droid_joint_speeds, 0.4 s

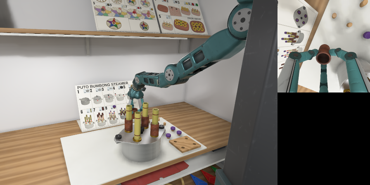R joints -33 48 35 -11 -39 -164, 610 327 133, 7 4 -100, -92 -38 -8, 34, tips 0 -26 151, 22 13 151, -21 12 152. Torso joints 811. Base. Camera -486 351 573, 96 -4 -28, -4 -100 2

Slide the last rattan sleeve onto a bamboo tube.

[0.00, 0.03, -0.07, -0.01, 0.04, 0.01, 0.87, 0.000, 0.000, 0.000, 0.000, 0.000, 0.000, 0.000, 0.000, 0.000, 0.015, 0.000, 0.000, 0.000]
